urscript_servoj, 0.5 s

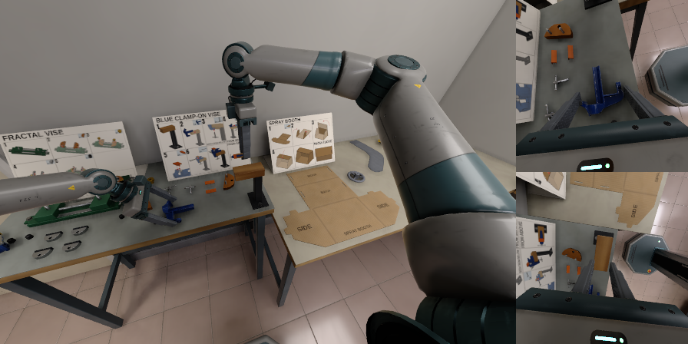R joints 109 29 -93 92 106 -95 154, 624 -130 1161, 0 0 -100, -100 0 0, 36. L joints 97 45 -118 99 -70 39 -51, 645 168 929, 13 -50 -86, -99 0 -15, 103. Torso joints 747. Base. Camera 138 -24 1482, 73 -23 -64, -30 -96 0
servoj([1.8944, 0.5005, -1.6289, 1.6092, 1.8539, -1.6551, 2.6829]) # right
rq_move(183) # right
servoj([1.6961, 0.7857, -2.0622, 1.7315, -1.2203, 0.6764, -0.8932]) # left
rq_move(50) # left
set_torso([0.747])
set_base([0.000, 0.000, 0.0000])

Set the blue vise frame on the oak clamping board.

servoj([1.8947, 0.5013, -1.6288, 1.6108, 1.8540, -1.6549, 2.6837]) # right
servoj([1.7718, 0.8712, -2.0243, 1.7741, -1.1733, 0.7816, -0.9238]) # left
rq_move(71) # left
set_base([0.000, 0.000, -0.0001])
